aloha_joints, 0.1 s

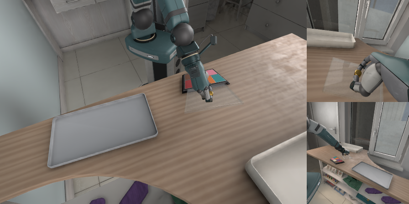R joints -60 15 118 0 43, 318 507 48, -22 45 -87, 90 44 1, 7, tips 18 31 106, 18 62 108, 6 44 63. Torso joints 491. Base. Camera 735 601 530, -46 -42 -78, -58 81 -9
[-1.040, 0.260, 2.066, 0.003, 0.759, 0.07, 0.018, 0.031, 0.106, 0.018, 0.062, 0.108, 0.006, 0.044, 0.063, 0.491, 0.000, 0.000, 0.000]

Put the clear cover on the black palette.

[-1.077, 0.164, 2.196, -0.027, 0.762, 0.00, 0.018, 0.034, 0.104, 0.019, 0.058, 0.106, 0.006, 0.044, 0.063, 0.491, 0.000, 0.000, 0.000]
